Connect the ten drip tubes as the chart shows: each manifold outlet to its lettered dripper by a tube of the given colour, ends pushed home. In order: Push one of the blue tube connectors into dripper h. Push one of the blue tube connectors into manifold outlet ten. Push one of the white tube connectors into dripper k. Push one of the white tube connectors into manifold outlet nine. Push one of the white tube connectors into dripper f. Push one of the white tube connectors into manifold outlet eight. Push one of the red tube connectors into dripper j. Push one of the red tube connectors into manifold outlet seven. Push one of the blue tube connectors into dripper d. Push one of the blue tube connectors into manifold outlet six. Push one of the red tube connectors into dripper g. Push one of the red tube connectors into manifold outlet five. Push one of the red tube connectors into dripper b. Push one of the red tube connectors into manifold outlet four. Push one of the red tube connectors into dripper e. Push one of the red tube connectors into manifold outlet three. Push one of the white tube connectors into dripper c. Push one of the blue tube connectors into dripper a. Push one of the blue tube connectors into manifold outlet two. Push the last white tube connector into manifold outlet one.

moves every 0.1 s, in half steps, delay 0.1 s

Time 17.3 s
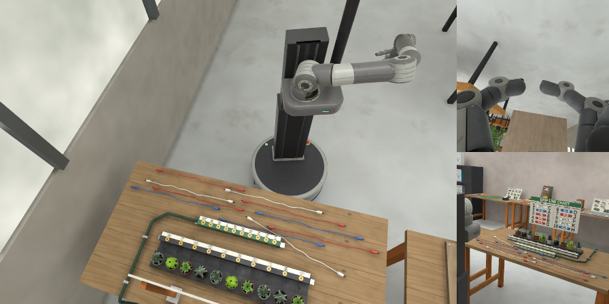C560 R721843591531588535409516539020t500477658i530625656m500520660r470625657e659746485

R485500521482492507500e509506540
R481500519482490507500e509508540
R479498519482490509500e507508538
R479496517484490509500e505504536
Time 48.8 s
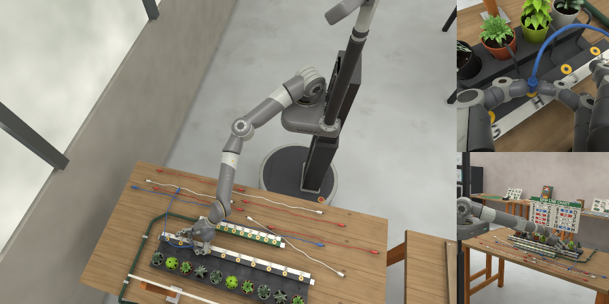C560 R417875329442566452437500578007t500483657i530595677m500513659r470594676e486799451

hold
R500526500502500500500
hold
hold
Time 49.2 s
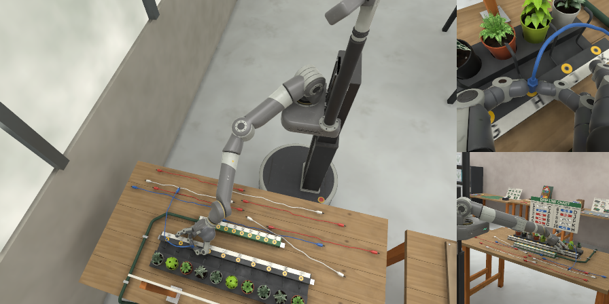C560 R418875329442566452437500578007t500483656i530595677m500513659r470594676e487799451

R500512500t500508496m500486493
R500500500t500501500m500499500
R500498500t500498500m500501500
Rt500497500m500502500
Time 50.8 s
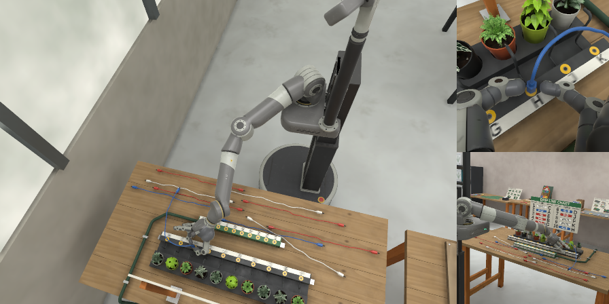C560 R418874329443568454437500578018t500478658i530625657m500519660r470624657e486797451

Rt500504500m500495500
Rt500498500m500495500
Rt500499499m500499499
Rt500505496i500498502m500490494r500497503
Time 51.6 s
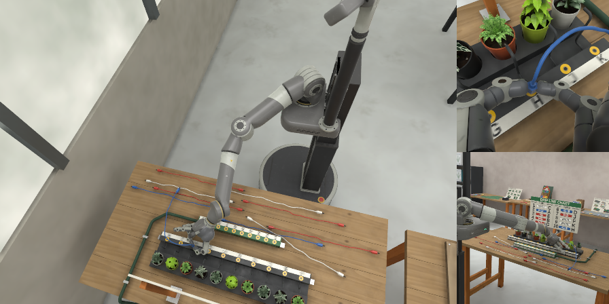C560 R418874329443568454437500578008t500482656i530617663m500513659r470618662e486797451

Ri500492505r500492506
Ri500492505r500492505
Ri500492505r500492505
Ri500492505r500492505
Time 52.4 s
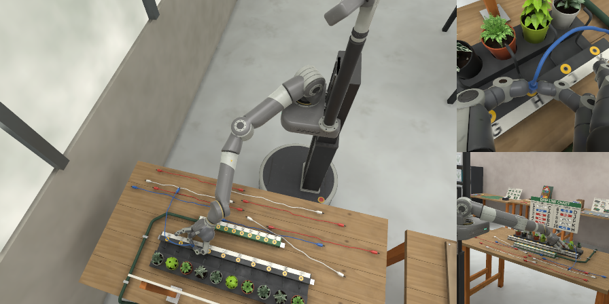C560 R418874329443568454437500578007t500483657i530597675m500514659r470598675e486797450

R500516502i500497501r500497501e504512500
R500520502e506516498
R500522502
R500526502
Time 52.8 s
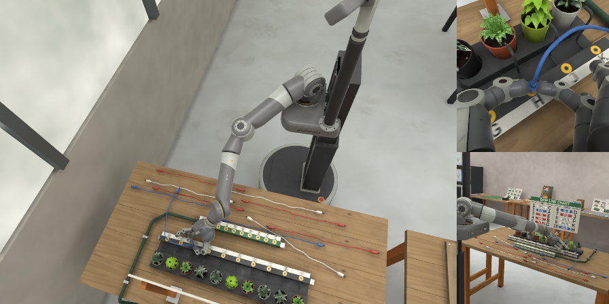C560 R418874329443568454437500578007t500483657i530595676m500514659r470595676e487798450

R500528502
R500528502
hold
hold
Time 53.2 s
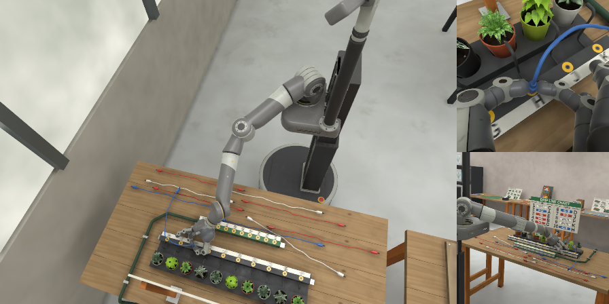C560 R418876329443568454437500578007t500483656i530595676m500514659r470595676e487799450

hold
R500510502t500508496m500486493
R500500502t500500501m500499500
R498498502t500498500m500501500
Rt500497500m500502500
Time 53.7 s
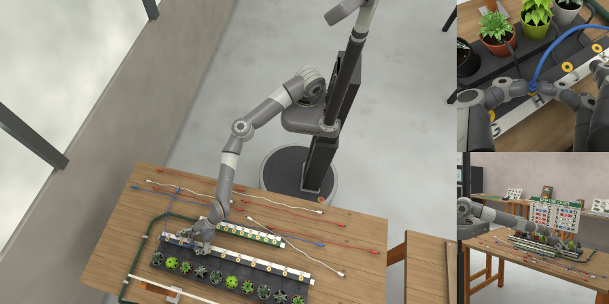C560 R418875329443568454437500578010t500481657i530595676m500515660r470595676e486798450

Rt500497499m500503499
Rt500496500i500509496m500505500r500508496
Rt500495501i500517491r500516491
Rt500496501i500517490m500503501r500517491
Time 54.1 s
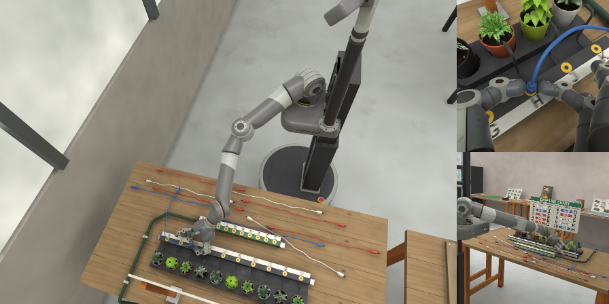C560 R417875329443568454437500578019t500477657i530603672m500519659r470602672e486798450

R502500500t500499501i500516489m500502501r500516490
R502502500i500514490r500513490
R502502500i500510492r500511491
Ri500506495
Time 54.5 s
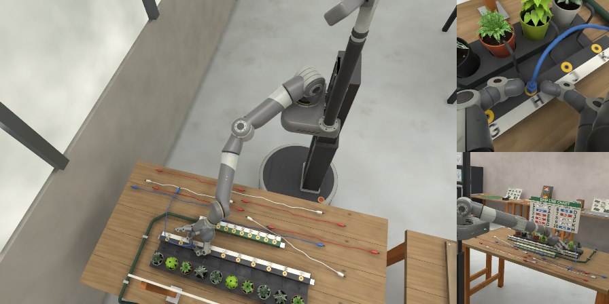C560 R418876329443568454437500578022t500476658i530623659m500521660r470620660e487799450

Ri500502498
Ri500503497
R500494500i500505496
R500488500
R502474504
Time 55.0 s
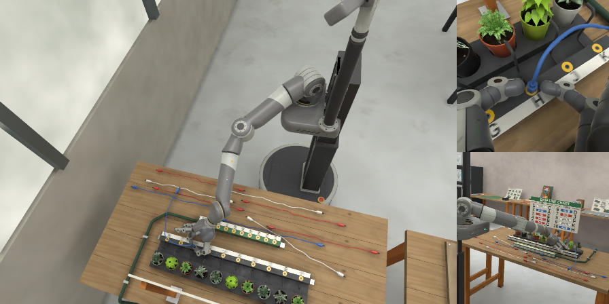C560 R418875329443568454437500578022t500476658i530623659m500521660r470624657e486798450

R508456508i500501499
R515440520e473478541
R521430533
R524424551
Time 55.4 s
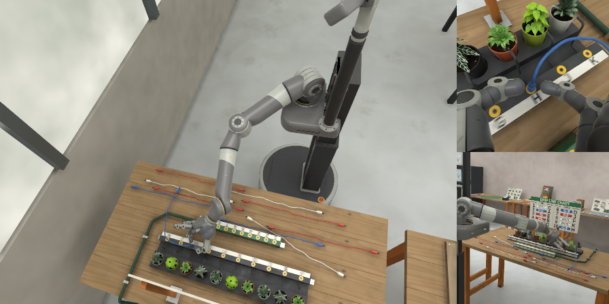C560 R420866331443568454437500578022t500476658i530625657m500521660r470624657e483794456

R528426569
R531434585e465468599
R529440595e472472605
R530442601e480472605
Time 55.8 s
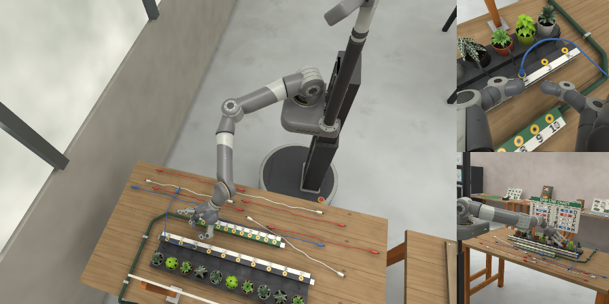C560 R426851345443568454437500578022t500476658i530625657m500521660r470624657e474787475

R530444601e488468604
R527450593e493466592
R525458583e499470578
R518466563
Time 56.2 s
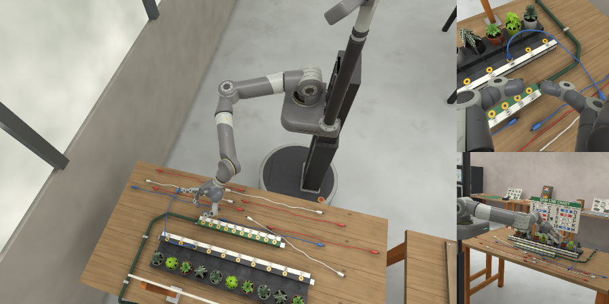C560 R432838367443567453437500578022t500476658i530625657m500521660r470624657e471780497

R512474544
R507488526
hold
R500498502
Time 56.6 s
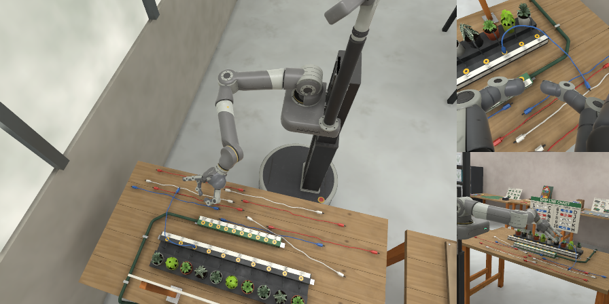C560 R435833378443568454437500578022t500476658i530625657m500521660r470624657e471776508

hold
hold
R500500500
B501500500
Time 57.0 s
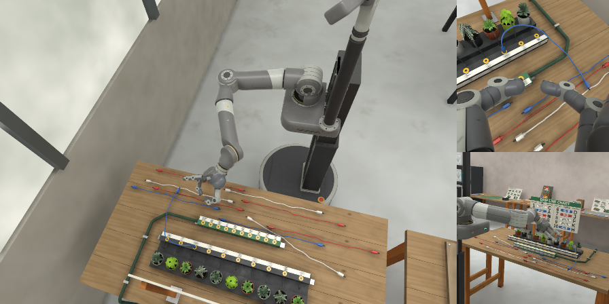C560 R435832378443568454437500578022t500476658i530625657m500521660r470624657e471775508

B509500500
B524500500
B539500500
B547500500
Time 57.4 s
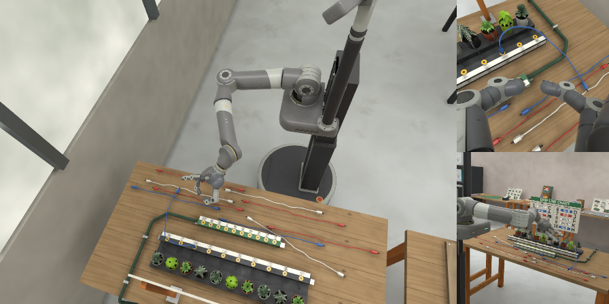C560 R429832379443568454437499578022t500476658i530625657m500521660r470624657e462775510

B548500500
B541500500
B529500500
B513500500
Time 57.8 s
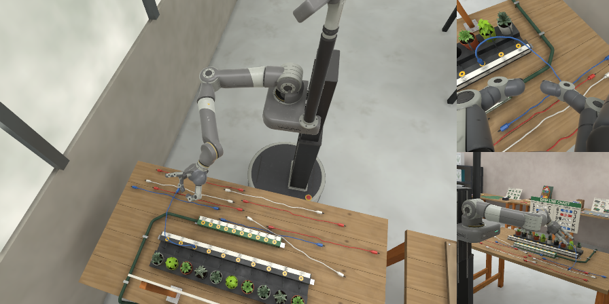C560 R409833384443568454437500578022t500476658i530625657m500521660r470624657e444775514

hold
hold
hold
hold
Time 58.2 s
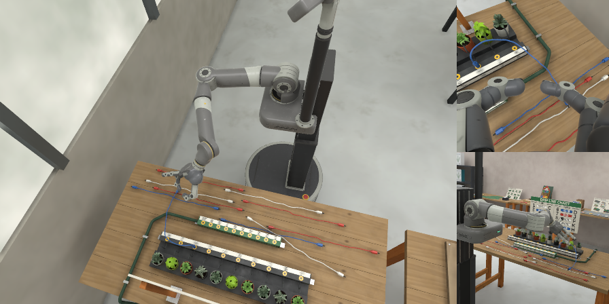C560 R408832384443568454437500578022t500476658i530625657m500521660r470624657e444775514

hold
hold
hold
hold
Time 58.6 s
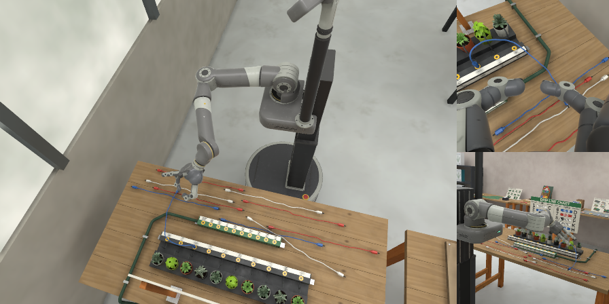C560 R408832384443568454437500578022t500476658i530625657m500521660r470624657e444775514

R502500512506496500500t500501500
R507502526512490500500
R510502546518484501500e503470534
R512506564526476501500
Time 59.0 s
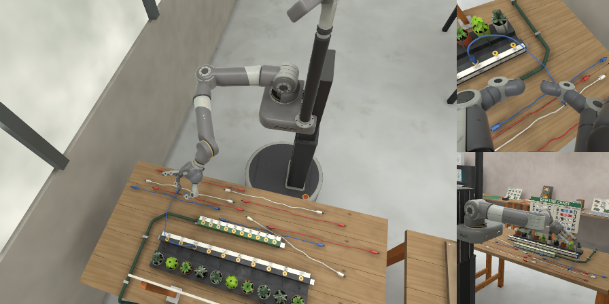C560 R408833387445570455434496575021t500477658i530625657m500521660r470624657e444773516

R513508578534470499500e512450556
R511512586538466497500e514456550
R501522578538462495500e513464542
R482534565538462493500e509472524
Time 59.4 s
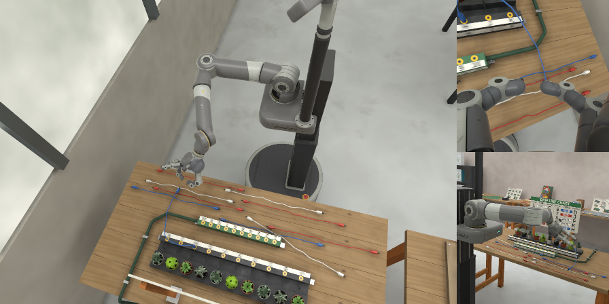C560 R411835403453580462420480556021t500477658i530625657m500521660r470624657e446764527

R458552549538464487500e498498490
R439564534537466481500e489514464
R435570516533472477500e482530435
R438566502529478477500e481538417
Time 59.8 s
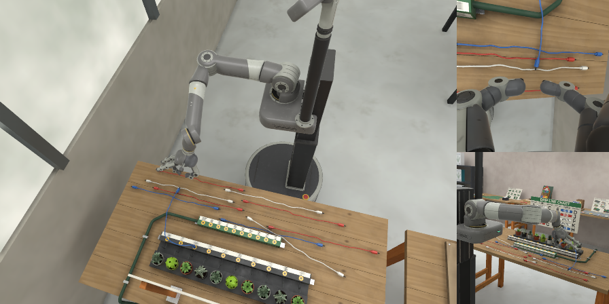C560 R403846415470592475406476525021t500477658i530625657m500521660r470624657e446763527

R448566494525482477500e485544408
R458566487521484479500
R463566483519486483500
R471564481516488485500
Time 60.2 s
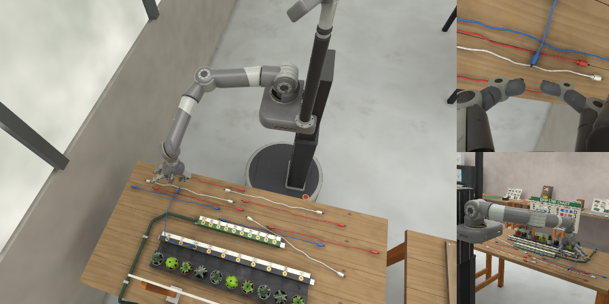C560 R392861414491599490401491507021t500477658i530625657m500521660r470624657e443773507

R479562479514490490500
R487550484508494496500
R496532494
R498516502500500502500
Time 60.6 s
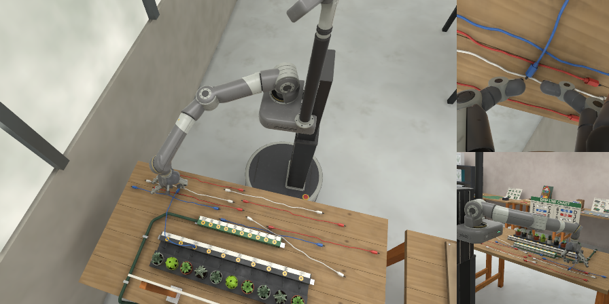C560 R388874410501600500400501498021t500477658i530625657m500521660r470624657e445782487

hold
hold
hold
hold
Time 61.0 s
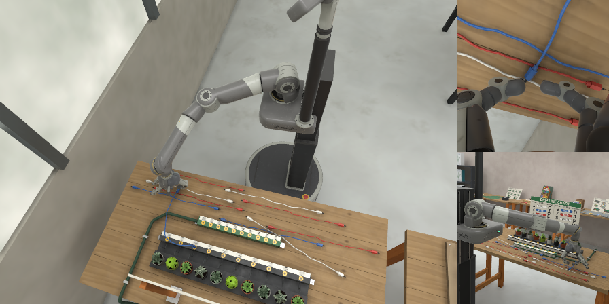C560 R387877410500600500400500498021t500477658i530625657m500521660r470624657e445783487

hold
hold
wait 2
R500508500
R500518500
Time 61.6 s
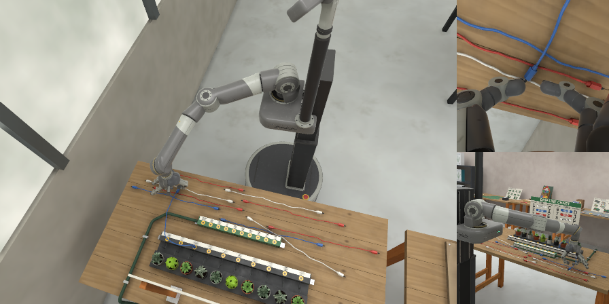C560 R387876410500600500400500498021t500477658i530625657m500521660r470624657e445783487

R502528500500498500500
R502532500
R502528498
R502522498
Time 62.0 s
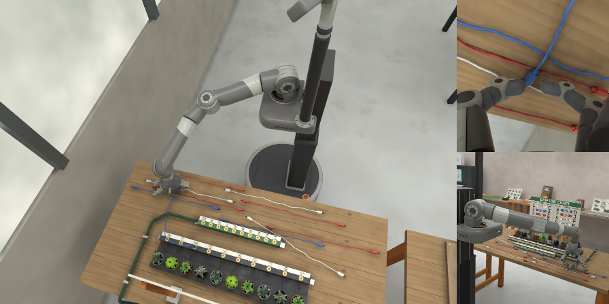C560 R388882410500600500400500497021t500477658i530625657m500521660r470624657e446786485

R500516502
R498510502
R500506502500498500500
R500504500
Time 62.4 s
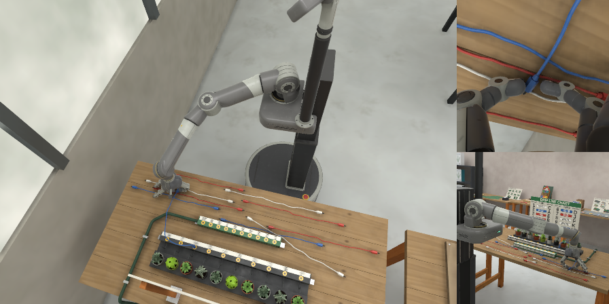C560 R388885410500600500400500497021t500477658i530625657m500521660r470625656e447788484

R500502500500500498500
Rt500504500m500496500
Rt500505500m500495500r500499501
R500502502m500495500
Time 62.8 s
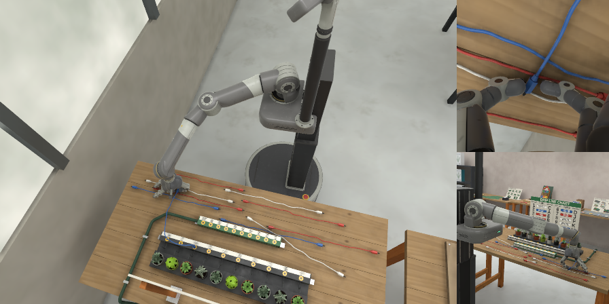C560 R388886410499600500400499497020t500478658i530625657m500520660r470626656e447788484

Rt500504500m500495500
Rt500503500m500495500
Rt500504500m500495500
Rt500502498i500499501m500495497r500497503
